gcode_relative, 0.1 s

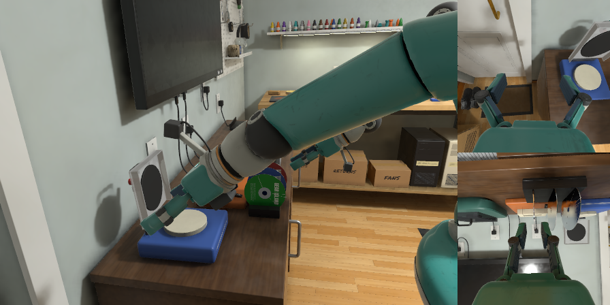R 479 -381 127, 82 0 -57, 0 100 0, 28. L 698 110 223, 79 -4 -61, -5 -100 0, 96. Camera 479 544 490, 21 -92 -34, -98 -21 -4

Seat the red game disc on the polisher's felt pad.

G4 P0
